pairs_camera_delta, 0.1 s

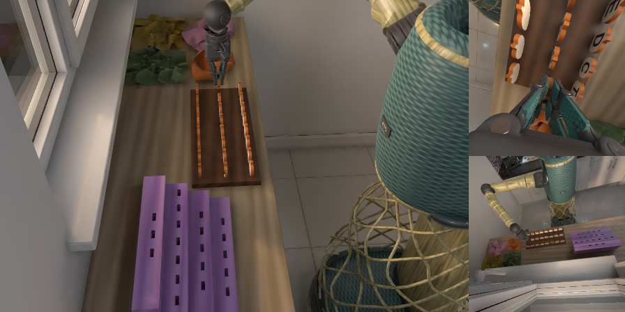R -55 -270 1634, -1 72 69, -100 5 -6, 7. Camera 1026, 1 -72 -69

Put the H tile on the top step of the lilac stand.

position x=-6 y=+2 z=-40 rotation rx=+0.1 ry=+0.2 rz=-0.2 grip=-7
